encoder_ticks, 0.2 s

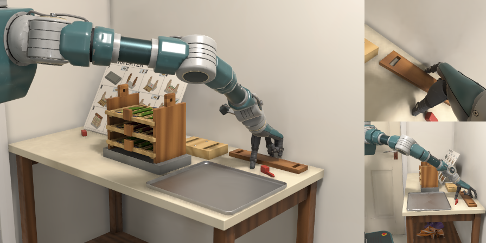R joints 79 58 -115 58 79 -20 35, 638 -500 795, 5 -1 -100, 96 -29 5, 96, tips 15 -12 123, 23 103 125, 6 122 120, -10 40 66, -22 39 60. Torso joints 703. Base. Camera -944 -1020 1342, 86 44 -25, 45 -89 0
2943,2705,734,2703,2942,1821,2450,96,15,-12,123,23,103,125,6,122,120,-10,40,66,-22,39,60,703,0,0,2048

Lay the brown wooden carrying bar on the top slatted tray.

2946,2707,735,2708,2947,1815,2440,96,15,-12,124,23,104,125,7,120,121,-10,40,66,-21,39,60,703,0,0,2048
